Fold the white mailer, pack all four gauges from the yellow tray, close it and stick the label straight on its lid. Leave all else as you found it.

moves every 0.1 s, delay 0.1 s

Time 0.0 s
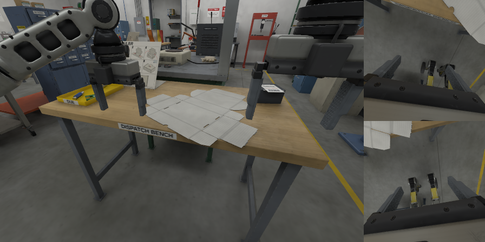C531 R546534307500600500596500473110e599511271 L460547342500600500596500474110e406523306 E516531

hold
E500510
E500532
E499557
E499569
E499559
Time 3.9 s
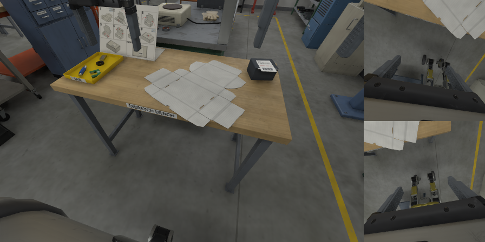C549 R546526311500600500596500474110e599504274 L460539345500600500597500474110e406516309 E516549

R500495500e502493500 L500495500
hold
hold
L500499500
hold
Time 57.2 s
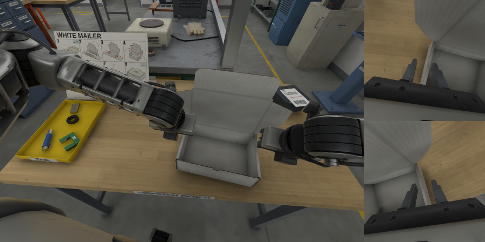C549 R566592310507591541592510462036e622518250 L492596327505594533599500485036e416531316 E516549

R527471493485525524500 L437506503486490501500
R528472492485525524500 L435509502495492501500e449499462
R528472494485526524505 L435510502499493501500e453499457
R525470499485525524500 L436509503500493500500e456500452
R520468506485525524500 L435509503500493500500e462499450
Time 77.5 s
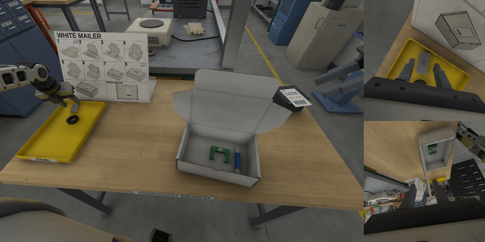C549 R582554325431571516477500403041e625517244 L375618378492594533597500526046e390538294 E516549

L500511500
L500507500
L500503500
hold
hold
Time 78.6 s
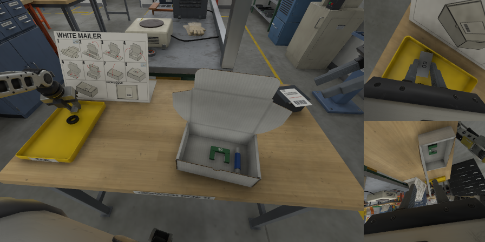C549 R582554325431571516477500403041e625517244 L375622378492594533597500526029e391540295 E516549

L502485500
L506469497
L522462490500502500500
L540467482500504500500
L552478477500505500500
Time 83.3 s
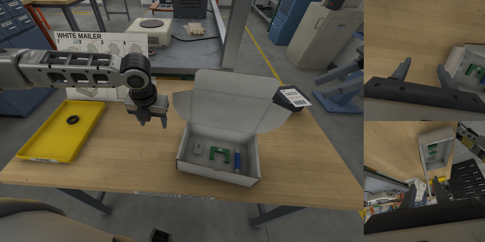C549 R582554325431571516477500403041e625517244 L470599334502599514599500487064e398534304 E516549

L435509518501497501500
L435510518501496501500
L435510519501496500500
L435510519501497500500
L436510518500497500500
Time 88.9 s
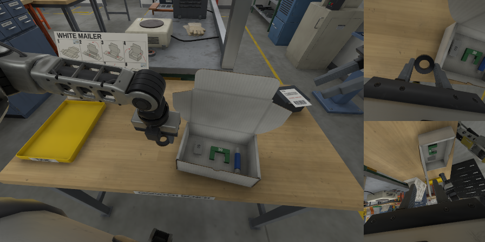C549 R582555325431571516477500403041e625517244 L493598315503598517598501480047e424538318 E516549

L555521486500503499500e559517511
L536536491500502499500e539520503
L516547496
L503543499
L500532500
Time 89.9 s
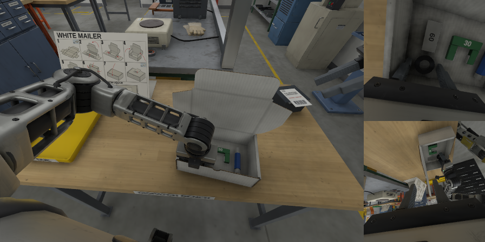C549 R582554325431571516477500403041e625517244 L513622310504598517597500476056e442552319 E516549

hold
hold
R497503501 L500480500
R494506501 L500458500500500500460
R492508501 L502444501499499500460e500470507
R492509502 L505440501498495499460e501468507
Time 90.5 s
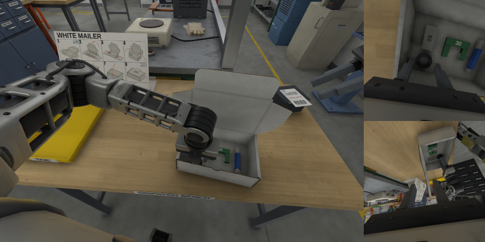C549 R580556325431571516477500403041e625517245 L513608311505599516597499477019e441544321 E516549

R490510503 L510439503494484496481e502472505
R488512503 L514442504490474494500
R488512503 L517443506487468492500
R489512503 L519443507487467491500
R490511503 L520444509487467492500
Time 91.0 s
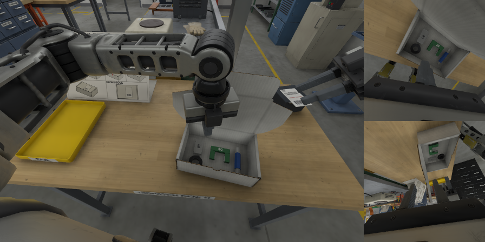C549 R574562327431571516477500403041e624519247 L520576313512599503596488524000e443532323 E516549

R490511503499500500500 L520445513487468492500
R491509502 L520449521488468491500
R492508502 L520454530488468491500e506480499
R493507501 L520461539489471492500e510481499
R494507501 L521469544491476494500e518487499
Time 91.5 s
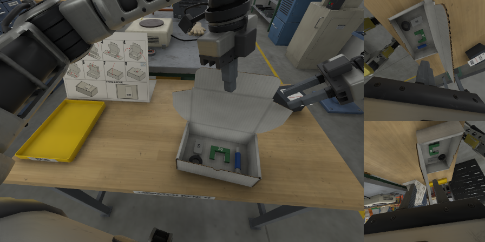C549 R570566328431571516477499403041e623520249 L531549327529595492564487575000e448522323 E516549

R495505502 L519491543495486496500e518496499
R495506501 L515514538499495498500
R496505502 L508526524
R496504501 L503527508
L500518500
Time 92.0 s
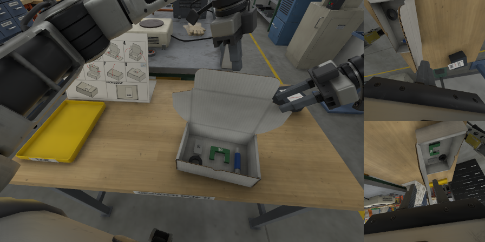C549 R567570329431571516477499403041e622521251 L537554342534594491553489584000e455525322 E516549

hold
hold
hold
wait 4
R492509502
R483517504 L500499499
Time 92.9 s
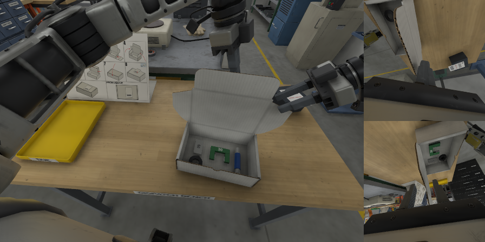C549 R566571329431571516477499403041e622522252 L537556342534594492554488584000e454526323 E516549

R480519504
R484515503500500500460 L499499499
R492509502 L499499498
L500499498
R500501500 L500499498
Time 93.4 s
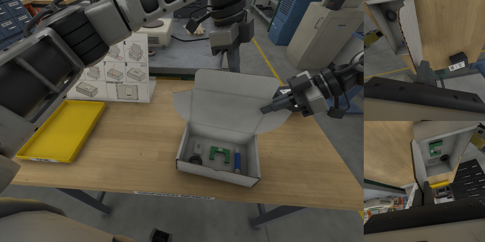C549 R559578331431571516477499403002e620524255 L537555341534594492554488584000e454526323 E516549

L500499497
L498498493
L497498488
L495501481
L494503476
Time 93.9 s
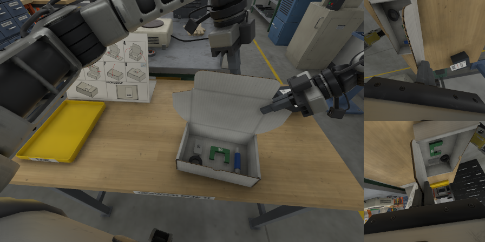C549 R559578330431571516477500403002e621524255 L536555336534594493553488584000e451526323 E516549

L494509475
L494515476
L495521481
L496524486
L497526492
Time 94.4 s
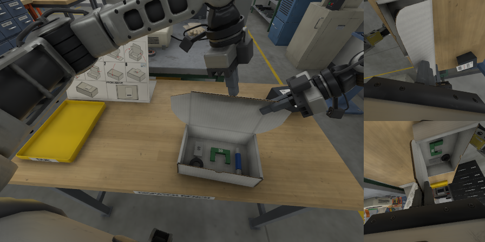C549 R559578330431571515479500402003e620524255 L534562326535594493553487584000e446531323 E516549

L498526496
L499522500
L499519502e500504500
L500517504
L500514504
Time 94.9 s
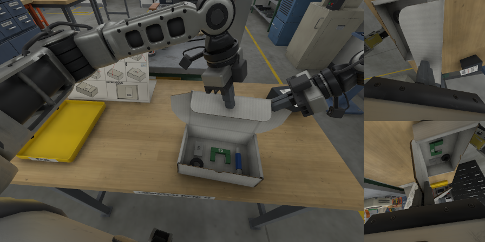C549 R559577330431571515478500402003e620524255 L534570326535594493553487583000e445534323 E516549

L499503500
L498492496499500502500
L498482497
L499477501
L502476507
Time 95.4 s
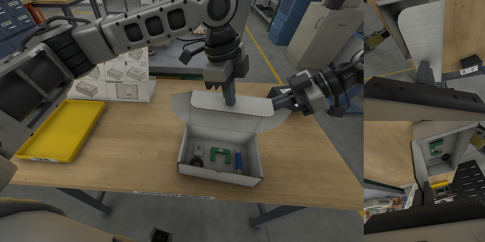C549 R559577330431571515478499402003e620524255 L533563325533594492554488584000e446531323 E516549

R501501501500502500533 L500478512
L483484517500501499500
R503497499e501495498 L462492520500501497500
R516485496500500500500 L446498523500501496500
R534473492501499499500 L441502525500502496500
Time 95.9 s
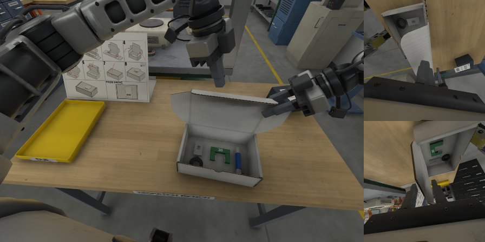C549 R562575330431571516477499403036e621523253 L519557334536593492554486583000e434530321 E516549

R552477487504492493500 L440506525500503497500
R558490485508484485464 L440510525500503497500
R544516489510481482500 L444521524500502497500
R524538494510481482500e500502501 L452533521500502497500e464512480
R507543498508484485500 L471545513500502497500
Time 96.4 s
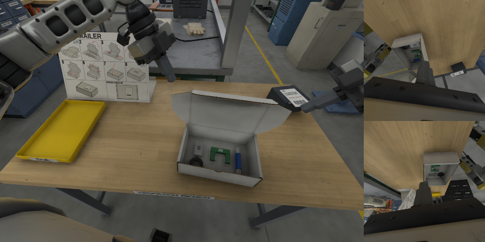C549 R585577324446584511503515401000e624521247 L489566347542590490557482580000e410537312 E516549

R498532501506489489500 L489551506500502497500
R496518501503495494500 L500545501500501497500
R499507500 L503532499
R500501500500500499500 L503517499
R500500500 L502505499500501500500
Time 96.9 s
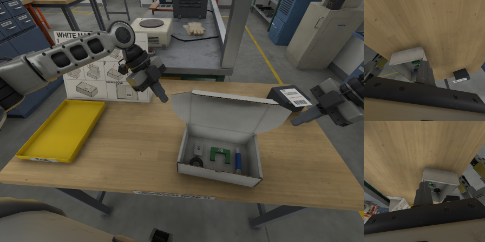C549 R584586324454588511515520403000e623523249 L487586348546588489557480579000e407545308 E516549

hold
L500500500500500500500
R499499500500499500500 L501500499
R495500503500498500500 L503500494500498500500
R490500506500496500500 L506500489500496500500
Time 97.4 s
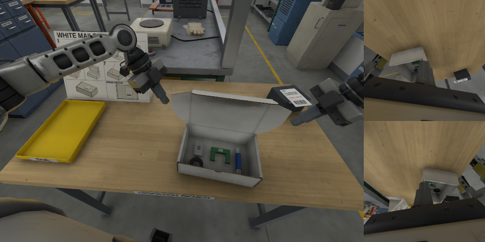C549 R583586325454588510516520403000e623522250 L488586347546588489557480580000e406545308 E516549

R489500505 L508500490
R491500501 L508500494
R493501495 L505500492
R492500489 L503500486
R487500483 L505500480
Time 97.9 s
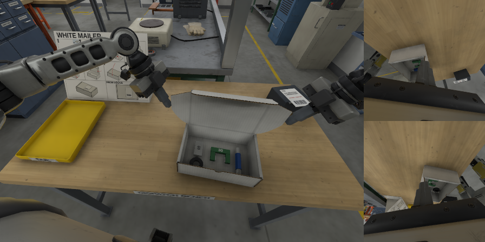C549 R580586324455589509519519404000e623522250 L490586342545589491555480581000e405545307 E516549

R482500481 L509500476
R478500483 L514500475
R476501486 L517501478
R477502490e500495499 L518502482
R477502493 L518502485
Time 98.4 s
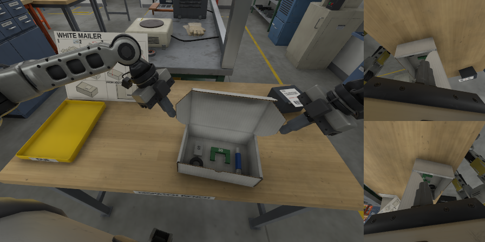C549 R570586316455589509519520404000e624521247 L496586330546589491555480581000e405546307 E516549

R478502497 L519502489
R480502501 L519502492
R483501504 L518501496
R487500504 L514500499
R502500501 L499500502e498496500
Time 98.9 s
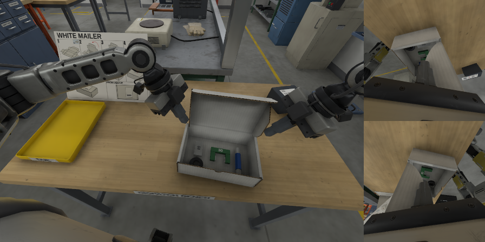C549 R560586316454589509519519404000e622520251 L505586327546588490555480581000e411548311 E516549

R517500497 L483500504
R526499496 L474499506
R529498497 L472498509
R532494498 L470494511
R531490501500500500540 L472491513500499500540
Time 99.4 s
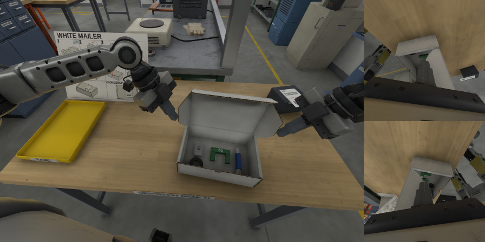C549 R573585314454588509519520404000e625522244 L492585330546588490555480581000e402545305 E516549

R518486512500500500540 L488486518500499500540
R504484523500500500533 L505484523500500500536
R496486524e491490520 L513486521
R494490518 L512490514
R496494510 L508494507
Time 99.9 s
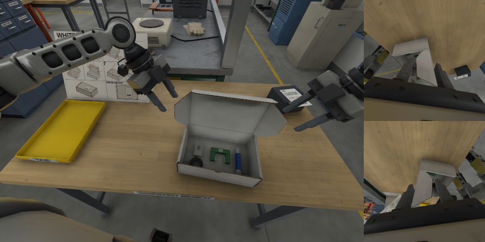C549 R576578323454588509519520404052e623519250 L492578340546588490555480581052e406543308 E516549

hold
hold
hold
R489501503 L511500499
R478501507 L523500497
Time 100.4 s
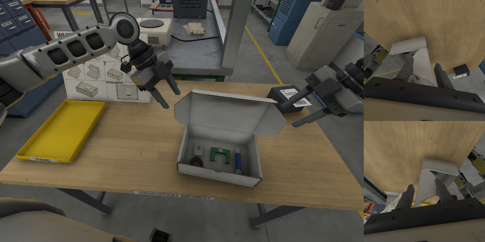C549 R575577325454588509519520404052e622519252 L495578341546588491554480581052e408543310 E516549

R472501507 L528500495
R473500504 L526500493
R476499499 L522500490
R480499494 L516500486
R486500484 L506500479e497498499
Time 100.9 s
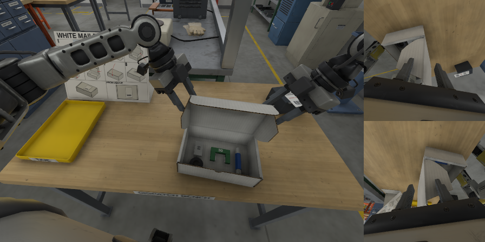C549 R562578325454588509519520404052e619518256 L507578336546588491555480581052e417544314 E516549

R491502474 L499502472
R494506471 L495507471
R494511473e507500485 L495511472
R495516476 L495516476
R496519479 L495519479
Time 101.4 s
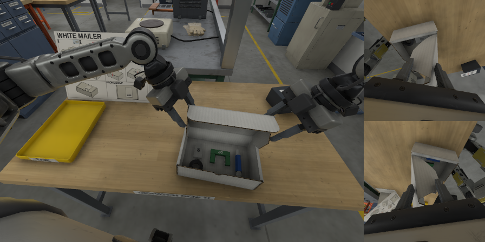C549 R558582312454588510518520404052e623518248 L505582322546588491554479581052e411545311 E516549

R497522483 L496522483
R498522487 L496518488
R499518492 L492496498
R501515496 L489470502
R502511498 L498456489
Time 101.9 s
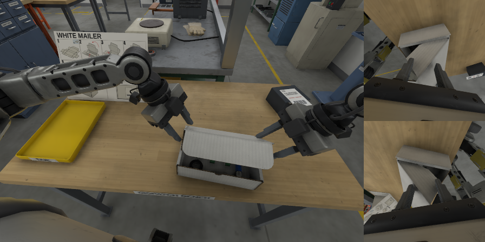C549 R557591306454588510519520404053e625522246 L502582318546588491554480581052e406545308 E516549

R502510499 L512458472500500501460
R502506499 L533474462502499502460e536486524
L550492461504498503460
L557509463504498503500
L554520468504498502500
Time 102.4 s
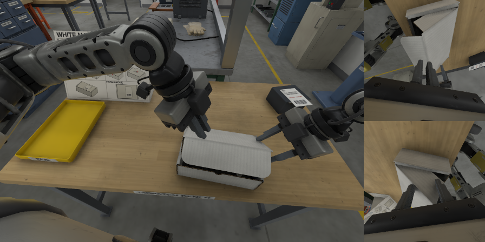C549 R558593306454588510519520404052e625522245 L520572300543590496554478582000e429540320 E516549

L543525477504499501500
L531523485503499501500e538516501
L516515493e520513498
hold
L500501501
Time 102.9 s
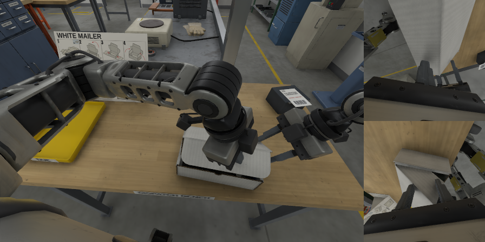C549 R558594306454588510519520404052e625523246 L534582292541591500553476581000e447545321 E516549

hold
L500502499e501507498
R499501497 L498510490501499500500e507536489
R499501495500499500500 L497518482502499499500e509556480
L498520489506497498500e508550478
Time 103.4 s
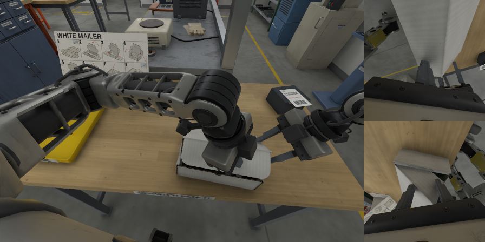C549 R558594305454588510519521404052e625523245 L534585288542591502552475582000e449558317 E516549

L501517502510495498500e505533483
R500500500499500500500 L502514510512494498500e503521488
R500500500 L502512513513494498500e501515491
L503510515512494498500e501512492
L503508515511495498500e500510493
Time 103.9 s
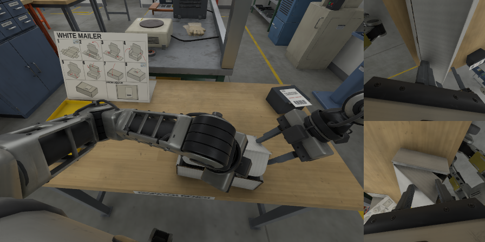C549 R558594305454588509519520404052e625523245 L535593293544586525543456579000e451571310 E516549

L501505510507497499500
hold
L500501502501499500500
hold
hold
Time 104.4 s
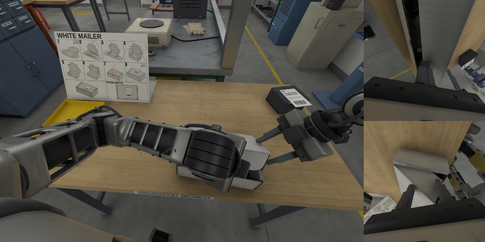C549 R558594305454588509519520404052e625523245 L535594295545584532540450577000e451572309 E516549

R500506497 L499511497
R500511495 L498520493501500500500e495517487
R500512495 L498521493e494521484
R501510496 L498515495e496516487
R501509497 L499510497e498511490
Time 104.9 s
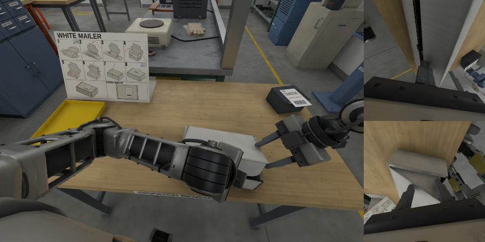C549 R558597303454588509520520404052e625524245 L535601292545583533540449576000e449579304 E516549

R501509497 L498504496e500509490
R502509497 L496489493499500502500e506510489
R502508497 L493476493498501503500e513510489
L491475507497501504500e508502498
R501503499 L491481524497501504500
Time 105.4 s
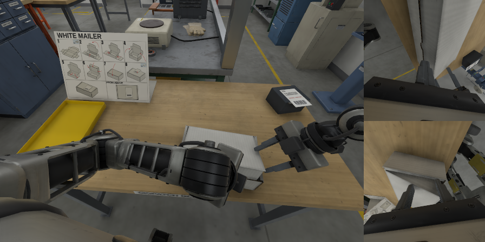C549 R558600302454588510519521404052e625525244 L532595291542586530542453577000e451583300 E516549

L494493532498501504500
R502501499 L498505528498501503500
R506496499 L500513515499501502500
R511490498 L499517502
R515484498 L499519497
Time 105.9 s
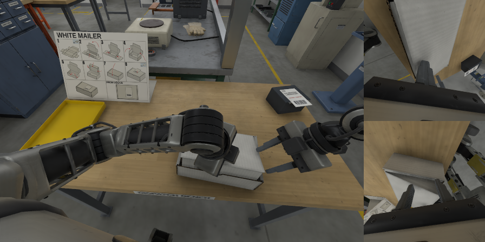C549 R560598301454588509519520404052e626525242 L530597301538588527545457578000e447581301 E516549

R517483497 L499518497
R515484498 L499515498e494502497
R513487498 L500512499
R510490498 L500508499
R508492498 L500505500
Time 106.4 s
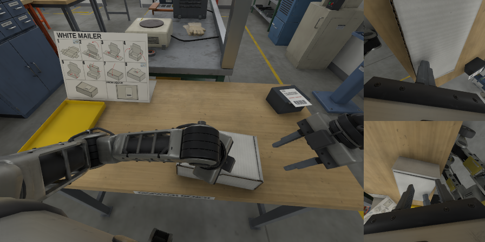C549 R568591299454588509519520404052e628523234 L530604300538588527545456578000e444583299 E516549

R505495499
hold
hold
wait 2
R510499518504501498494e498494507 L497490500499501501500
R520497536508503496500 L493477501498503502540
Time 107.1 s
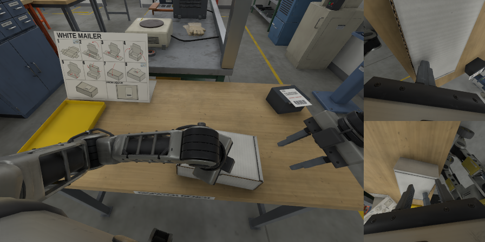C549 R570589300454588509519520404051e628522234 L530604300538588527546457578000e444583300 E516549

R526495547510504495500 L482466506496506502540
R529495551512504495500 L470462509495508504540
R530494553513505495500 L457467513495508504540e469479513
R531494554513505494500 L449476515495508504540e452473511
R531494554512505494500 L444483517495509505531e441469505
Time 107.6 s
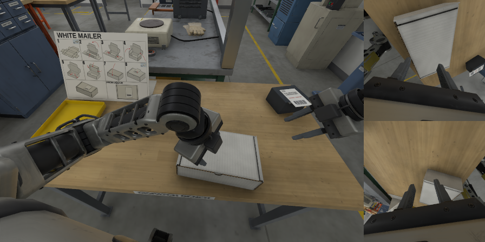C549 R584587326463588531515538409046e625522243 L514587305535592516557465575089e431573306 E516549

R531495553512505494500 L443486518495509505500e438464498
R534497552513505494500 L444487517494508504500e439463490
R538501549513505494500 L444487517494508504500e447466484
R544508541513505494500 L448488516495508504500
R548515533513505494500 L454490514496507504500
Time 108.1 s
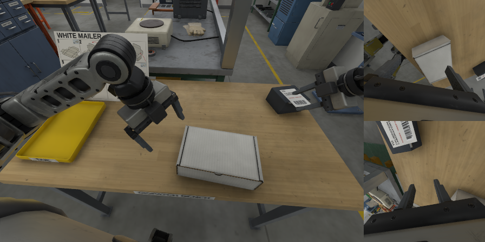C549 R603585353476582552512556418046e621526255 L484580314529596502570477567109e401555300 E516549

R549521521512504495500 L464492511496505503500
R546523511511504495500 L474494508497504502500
R537520505509504496500 L486497504
R526515502506503497500
R514508500 L500500500500500501500
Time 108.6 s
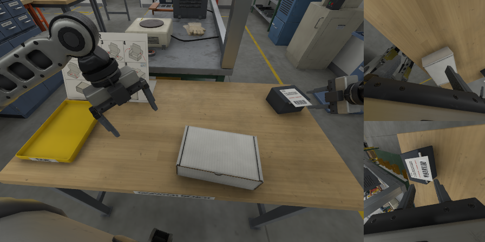C549 R625595362486572568512569429046e620537256 L470576318526596495576483563109e394550295 E516549

R505503500501500499500
R500500500
hold
R500502501
R499510508
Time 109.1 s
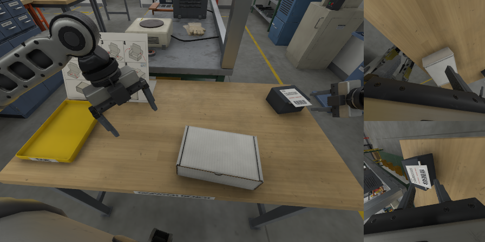C549 R628597362488571569513570430046e620538256 L470576318525597495576483563109e394550295 E516549

R498518515
R498517517
R498510515
R498504510
R499501507
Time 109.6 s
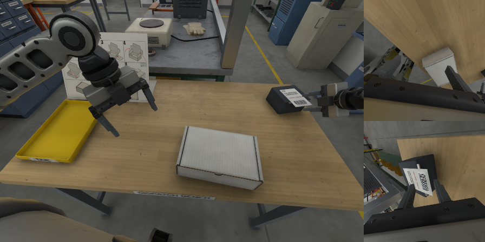C549 R626603369487571569513570430046e612544265 L470576318525597495576483563109e394550295 E516549

R500501504
hold
hold
R500500500500500500460
R500500500500500500460
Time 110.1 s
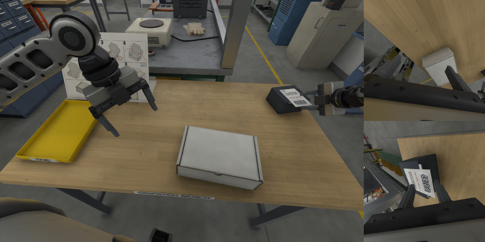C549 R626604370488571569513570430043e611544266 L470576318525597495576483563109e394550295 E516549

R499499501501500500471
L500501502
R498508499
R499502497
R499492495
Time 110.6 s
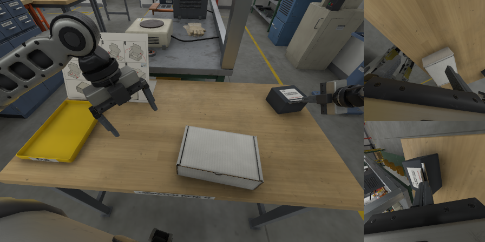C549 R627601370488569571512572432000e613543265 L470576318525597495576483563109e394550296 E516549

R500477492
R501464491
R502462490e513474487
R501462493e509475489
R501463496e506479491
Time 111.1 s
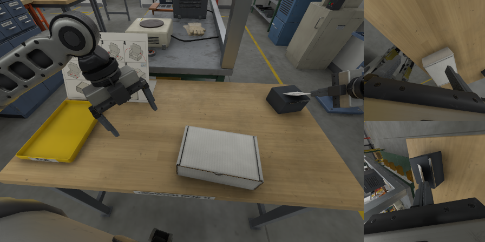C549 R627586366488570570513571431000e619532258 L470576318525597495576483563109e394550295 E516549

R501466497e503483494
R500480498
R500492499 L500500500
R500499500
hold
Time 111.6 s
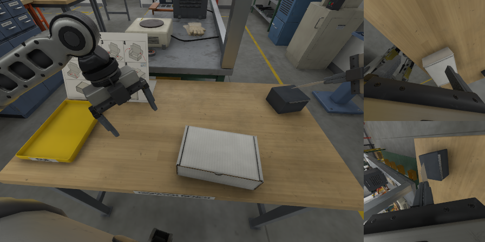C549 R627575365488571570513571430000e620527256 L470576318525597495576483563109e394550295 E516549

hold
hold
R489500484500502500500
R478500467500504500500
R470500455500505500500
